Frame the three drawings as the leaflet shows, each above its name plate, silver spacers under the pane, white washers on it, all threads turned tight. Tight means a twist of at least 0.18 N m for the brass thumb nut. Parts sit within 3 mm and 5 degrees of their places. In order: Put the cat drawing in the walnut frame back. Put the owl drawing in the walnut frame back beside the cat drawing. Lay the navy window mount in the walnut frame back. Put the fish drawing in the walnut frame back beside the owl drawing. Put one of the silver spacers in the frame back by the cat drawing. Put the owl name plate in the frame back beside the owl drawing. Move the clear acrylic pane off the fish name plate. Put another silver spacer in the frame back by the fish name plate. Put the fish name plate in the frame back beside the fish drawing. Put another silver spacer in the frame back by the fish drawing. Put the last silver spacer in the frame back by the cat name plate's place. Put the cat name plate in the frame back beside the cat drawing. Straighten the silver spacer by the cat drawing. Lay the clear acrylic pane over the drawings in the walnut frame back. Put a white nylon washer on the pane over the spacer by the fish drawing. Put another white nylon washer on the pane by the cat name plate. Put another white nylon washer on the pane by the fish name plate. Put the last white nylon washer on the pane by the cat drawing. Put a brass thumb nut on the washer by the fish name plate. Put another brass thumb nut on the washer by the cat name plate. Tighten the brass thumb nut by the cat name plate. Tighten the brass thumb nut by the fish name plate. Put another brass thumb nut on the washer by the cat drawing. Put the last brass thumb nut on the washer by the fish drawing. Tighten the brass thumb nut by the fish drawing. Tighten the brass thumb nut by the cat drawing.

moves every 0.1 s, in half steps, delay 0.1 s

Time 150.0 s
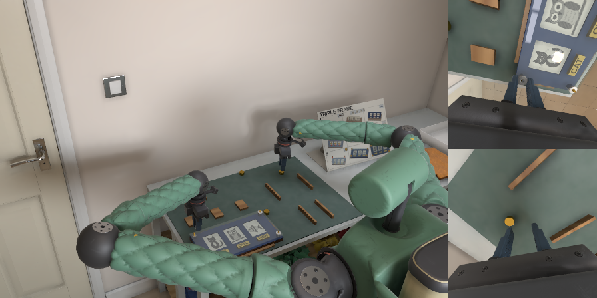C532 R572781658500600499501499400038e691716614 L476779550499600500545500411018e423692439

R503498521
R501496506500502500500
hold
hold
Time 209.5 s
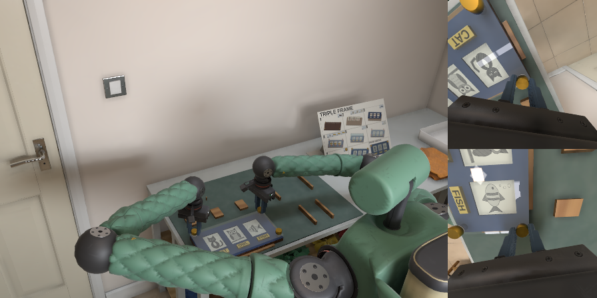C532 R540784582500600500437500577025e660749613 L473785548500600500403500522025e422696438

R502498500500388500500 L502498500500386500500
R504496501500386500500 L502494498500388502500e502494512
R504496499500386500500 L502494498500386502500
R502496498500388502500e499478504 L504496499500386502500
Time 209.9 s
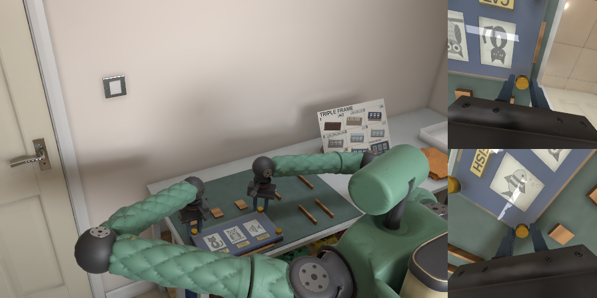C532 R540785582500600500401500515032e661745614 L473785548500600499413500451032e422695438

R502496498500388502500 L502496498500386500500
R502496498500388500500 L502496498500390500500e501500510
R502498498500386500500 L502498500500388500500
R500498498500386500500 L502496500500388502500e502496514
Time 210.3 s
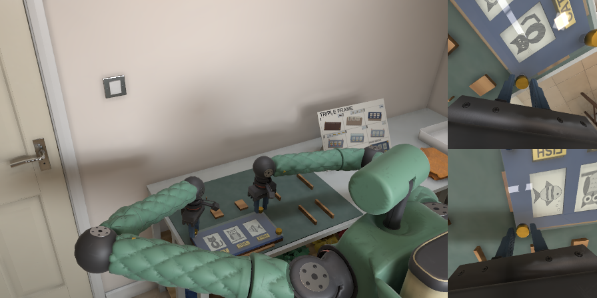C532 R540785582500600500421500439032e661740615 L473785548500600499475499403032e422695438

R502498500500386500500 L502496500500386502500
R502496500500388500500 L502496498500388502500e501498510
R502496500500388500500 L502498498500386500500
R502496498500388502500 L502496500502388500500e502498512
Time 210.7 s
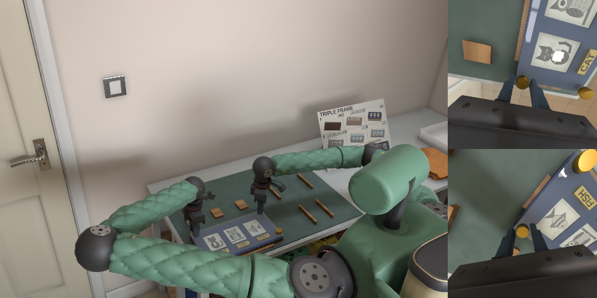C532 R540785582500600500490500401032e661737616 L473785548500600499553499415032e422694439

R502496498500390502500 L502498498500390502500
R502498498500390500500 L504496499500390502500e502498514
R502498500500388500500 L502498498500388500500
R502498500500388500500 L502496500500388500500e501500510
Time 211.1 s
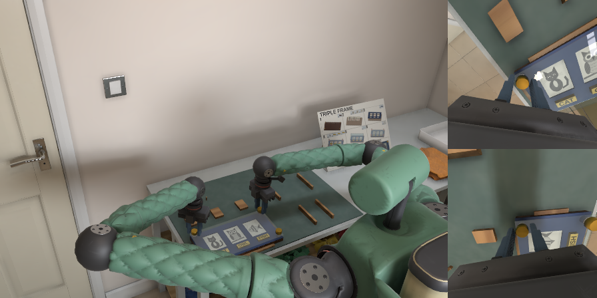C532 R540785582500600500564500424032e661734616 L473785548500600499598500479032e422694439

R502496498500388500500 L502496498500386500500
R502496498500388500500e494486501 L502496498500388502500e502496514
R502496498500388500500 L502498498500388502500
R502498500500388500500 L502496500502388500500e502496512
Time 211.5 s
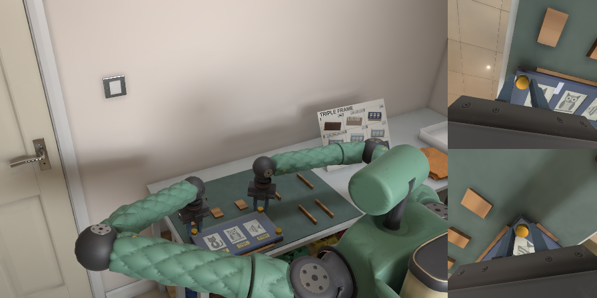C532 R540785582500600500600500493032e661731616 L473785548500600499583501556032e422693439

R502500498500388500500 L502496500502388500500
R502496500500386500500 L502496500500386500500e501498510
R502496498500386500500 L502498498500386500500
R502498500500388500500 L502496498500388502500e502500514
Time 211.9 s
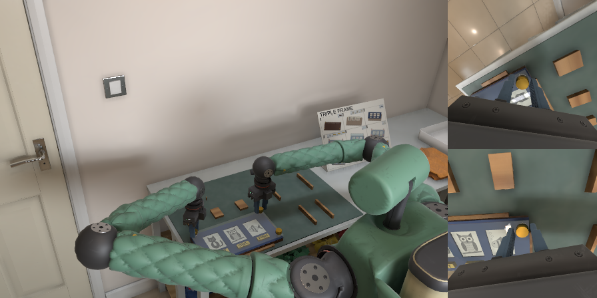C532 R540785582500600500574500567032e661728617 L473785548500600499517500599032e422693439

R502498498500388500500 L502496498500390502500
R502496500500390500500 L502496500500390502500e502496514
R502496498500422500500 L502498498500422500500
L502496498500464500500
